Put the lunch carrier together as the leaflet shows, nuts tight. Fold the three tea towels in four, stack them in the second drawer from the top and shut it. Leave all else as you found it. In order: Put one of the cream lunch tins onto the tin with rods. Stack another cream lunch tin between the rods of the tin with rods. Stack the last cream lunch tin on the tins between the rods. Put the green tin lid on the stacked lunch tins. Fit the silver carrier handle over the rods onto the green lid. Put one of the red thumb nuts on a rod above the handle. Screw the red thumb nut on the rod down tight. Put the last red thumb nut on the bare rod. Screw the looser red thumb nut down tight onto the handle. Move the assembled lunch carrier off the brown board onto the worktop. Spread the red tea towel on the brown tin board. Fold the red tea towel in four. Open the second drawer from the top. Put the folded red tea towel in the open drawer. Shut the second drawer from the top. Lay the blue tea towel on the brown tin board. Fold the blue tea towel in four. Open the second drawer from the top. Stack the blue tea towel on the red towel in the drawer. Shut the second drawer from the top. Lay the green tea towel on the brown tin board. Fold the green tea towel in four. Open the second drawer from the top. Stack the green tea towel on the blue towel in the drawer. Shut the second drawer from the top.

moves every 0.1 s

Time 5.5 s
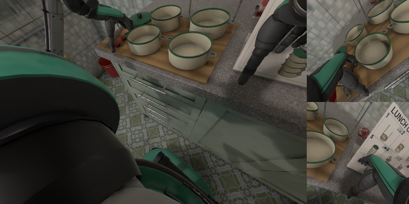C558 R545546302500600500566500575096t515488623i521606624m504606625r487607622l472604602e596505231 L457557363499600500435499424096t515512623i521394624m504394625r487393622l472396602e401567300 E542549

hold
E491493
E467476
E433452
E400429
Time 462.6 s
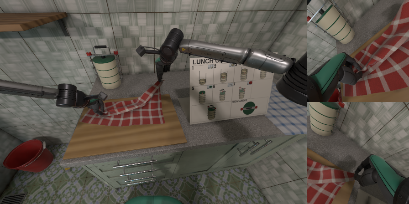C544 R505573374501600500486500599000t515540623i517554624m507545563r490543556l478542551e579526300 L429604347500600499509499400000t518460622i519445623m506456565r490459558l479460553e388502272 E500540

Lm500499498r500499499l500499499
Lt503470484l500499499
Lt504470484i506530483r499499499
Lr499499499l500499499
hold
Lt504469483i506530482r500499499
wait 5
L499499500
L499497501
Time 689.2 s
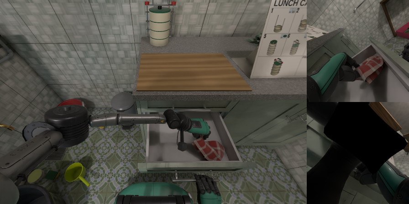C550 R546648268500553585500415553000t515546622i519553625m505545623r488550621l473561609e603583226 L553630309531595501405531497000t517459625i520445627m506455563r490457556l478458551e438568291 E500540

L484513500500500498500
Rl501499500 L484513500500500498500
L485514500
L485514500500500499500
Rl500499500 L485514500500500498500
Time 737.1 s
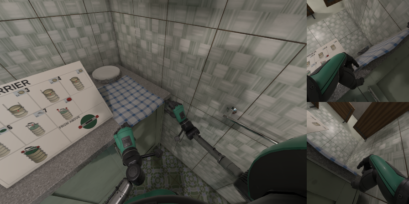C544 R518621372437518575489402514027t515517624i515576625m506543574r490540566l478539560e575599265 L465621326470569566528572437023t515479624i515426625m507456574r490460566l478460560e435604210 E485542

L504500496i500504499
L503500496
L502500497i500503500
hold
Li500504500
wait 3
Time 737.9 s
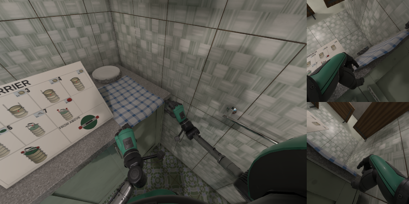C544 R518621372437518575489402514027t515517624i515576625m506543574r490540566l478539560e575599265 L467621325470569566528572437022t515479624i515427625m507456574r490460566l478460560e435604209 E485542

L501500500501500500500
R498499501t500501500 L501500500503499501500i501505499
R496499503t500501500 L501500501506499503500
R495499504499500499500 L502499501509499504500
R493499506498500498500t500505500i500496500m500500499r500500499l501500499 L502499501511498505500
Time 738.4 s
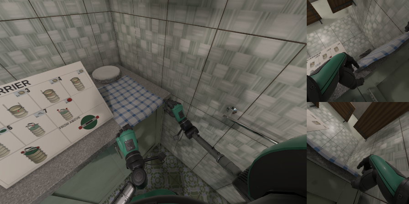C544 R516621373437519575488402515026t515518624i515576625m506543574r490540566l478539560e574599266 L467621325466561572525580445020t515479624i515431625m507456574r490460566l478460560e435604210 E485542

R492498507t500501500i500498500m499500500r499500500l501500500 L502499502512498506500i500499500
R492497507499500499500t500504500i500496500m500500499r500500499l500500499 L503499502513498506500i499497501
R492495506t500499500i500499500m500500501r500500501 L502499502514498506500
R494492505t500503500i500496500m501500500r500500499 L502499502514498507500
R496491503t500501500i500499500m500500501r500500501 L501498502513498507500i500501500
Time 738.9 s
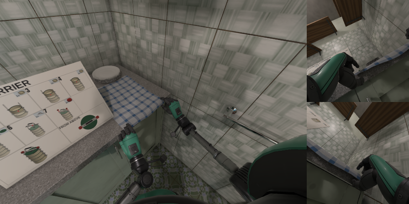C544 R512619377437521575487402516021t515521624i515572625m507543574r490540566l478539559e573598268 L468619327458536583516593467022t515479624i515428626m507456574r490460566l478460560e436605216 E485542

R499490501t500504500i500497500r500500499 L500496503513498506500t500499500i500501500
R500489501t501510498i501492498m500500498r500500498l501500498 L499494503512498506500t500498500i500502500e499499516
R500489501t501517496i502484496m500500497r500500497 L498491502508499504500t501497500i501504499
R499490500t502518496i502484496m500500497r500500497l501501497 L498490501t501492499i501509498m500500497r500500498l501500498
R498491500t502522494i502483495m500500497r500500497 L498489501t500497500i500502500m499500500r499500500l500501500
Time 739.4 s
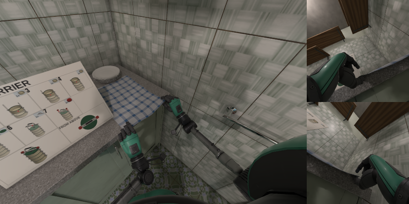C544 R512614377437521575486402516000t515535622i517556621m506543571r490540563l479540556e575598267 L467614328454521586510598482014t515474624i516434624m507456573r490460565l479460559e436605222 E485542

R497492501t502513497i501491498m500500497r500500497l501501498 L498490501t500497500i500503500m499500500r500500499
R497494503t499488504i498513505m500500502r500501503l500499503 L497493502t499501501i499498501r500500501
R497496503t499484504i498516505m500500505l500499504 L496496503t500499500i500502500
R497498503t499484504i498516504 L496498504t501493499i501507499m500500498r500500499l501499498
R497499502t499494501i499505501r500500502 L496499504t500499500i499500500m500500501r500500501l501500500
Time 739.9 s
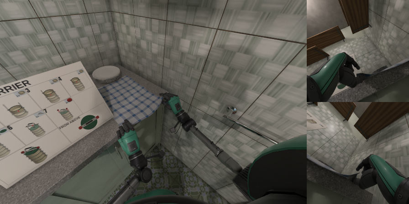C544 R511611378437520575487402516013t515528624i515569626m507543574r490541565l479539559e574598268 L465612330454521586510598481009t516470624i516437625m506457573r490460565l479461559e435604222 E485542

R498501501i500499499 Lr500500501
R498501501i500497499 L498500502i499496501r500500501l500500501
hold
hold
Rt501496500 L500499500
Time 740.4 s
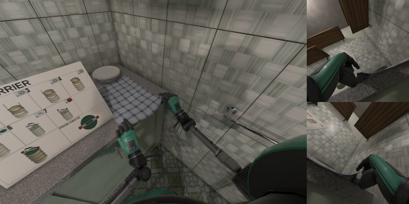C544 R510611378437521575487402516011t514529624i515567625m507543574r490540566l479539560e574598268 L465612330454521586510598481013t515473624i515433626m506457574r490460566l479461560e434604222 E485542

hold
Rt501495501
hold
Rt501498501i500498500 Lt500499500i500502500
R500502501t500501500 L500501500t500494499i500506499m500500499r500500499
R500503500t501506499i501493499m500500498r500500498l500500498 L500502500t500497500i500503500m501500500
Rt501511497i502488497m500500497r500500497l500500497 L500502500t500497499i500503499m501500500
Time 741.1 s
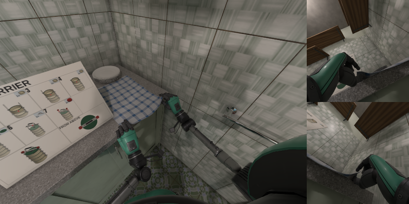C544 R510612378437521575486402516005t515532623i516562625m507543573r490540565l479539559e574598268 L465612330454521586510598481007t515469624i515437625m507457574r490460566l479461559e434604222 E485542

R500502500i501489497m500500497l501500497 L500502500t500494499i501507498m500500498r500499498l500500498
R500501500t501511497i501489497m500500497r500500497l501501497 Lt500498500i500502500m499500500r500500501l501500500
R500501500t501509497i501492497m500500497r500500497 L501501499t500498500i500503500m499500500r500499500
R500501500m500500497l500500498 L501502499t500502501i500497501r500500501l500500501
R500502500t500509497i501492497m500500497r499500497l500500498 L500502499t500498501i500503501m500500501
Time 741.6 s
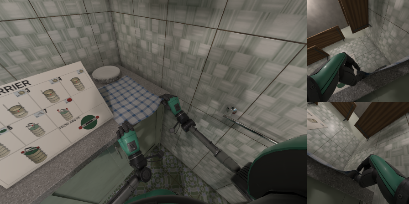C544 R510613378437521575487402516000t516540622i517554623m507543569r491540561l479540555e574598268 L465613330454521586510598481003t515467624i516440625m506457574r490459566l479461559e435604222 E485542

Rm500500497l500500498
Ri502491497m500500497r500501497l500501498 Lt500496500i500505500
Rt501510497i502490497m500500497l500501498 L500500500t500495500i501507500
Rm500500497r500501498 Lt500495500i501506500
Ri501490496m500501498 Lt500495500i501506499
